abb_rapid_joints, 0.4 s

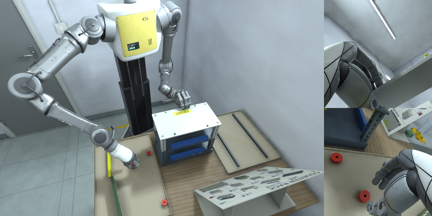R joints 44 69 -92 104 16 -17 59, 552 -308 62, 0 0 -100, 80 60 0, 34, tips 14 26 134, 25 76 135, 7 76 136, -11 44 72. L joints -12 1 -35 113 29 25 -41, 536 32 270, 97 -24 -9, -9 2 -100, 25, tips 11 -2 133, 22 -42 120, 5 -43 116, -11 -42 113. Torso joints 932. Base. Camera 1001 -354 871, -62 34 -71, 50 87 -2
T_ROB_R: MoveAbsJ [44.2,69.2,-92.0,103.7,15.6,-16.7,59.5], vmax, fine, tool0;
T_ROB_R: g_MoveTo 34.1;
T_ROB_R: Set_thumb [14.5,25.6,134.1];
T_ROB_R: Set_index [25.1,76.0,135.4];
T_ROB_R: Set_middle [6.6,75.8,135.9];
T_ROB_R: Set_ring [-10.8,43.6,71.6];
T_ROB_L: MoveAbsJ [-12.2,1.1,-35.5,112.6,29.2,24.6,-40.9], vmax, fine, tool0;
T_ROB_L: g_MoveTo 24.8;
T_ROB_L: Set_thumb [10.7,-1.9,133.5];
T_ROB_L: Set_index [21.6,-42.3,120.3];
T_ROB_L: Set_middle [5.4,-43.5,116.2];
T_ROB_L: Set_ring [-11.5,-41.9,112.8];
Set_torso [931.7];
Set_base [0.0,0.0,0.0];

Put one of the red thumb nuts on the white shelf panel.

T_ROB_R: MoveAbsJ [43.8,67.1,-93.0,101.0,15.4,-14.2,57.2], vmax, fine, tool0;
T_ROB_R: g_MoveTo 34.2;
T_ROB_R: Set_thumb [14.3,25.8,134.0];
T_ROB_R: Set_index [25.3,76.0,135.5];
T_ROB_R: Set_ring [-10.8,43.8,71.9];
T_ROB_L: MoveAbsJ [-12.1,1.2,-35.5,112.4,29.2,24.8,-40.8], vmax, fine, tool0;
T_ROB_L: g_MoveTo 24.2;
T_ROB_L: Set_thumb [10.4,-1.0,133.9];
T_ROB_L: Set_index [21.5,-41.6,119.9];
T_ROB_L: Set_middle [5.4,-43.3,116.1];
T_ROB_L: Set_ring [-10.3,-37.6,115.1];
